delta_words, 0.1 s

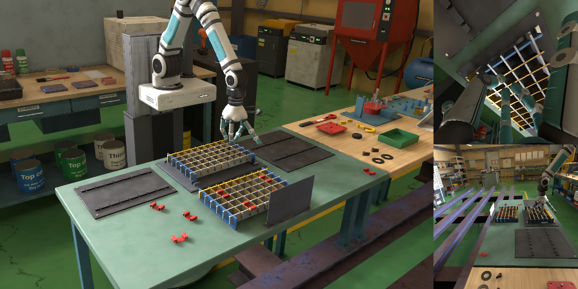R 87 613 1420, -1 100 0, -79 -1 -61, 17, tips 0 -15 147, 113 -37 129, 11 14 147, -10 13 147, -111 -36 131. Base. Camera 703, 1 41 91, 100 -3 0

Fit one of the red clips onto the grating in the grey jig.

R right 1 up 2 tipaway 0 close 2i500500500m498498499r501499500l498499497
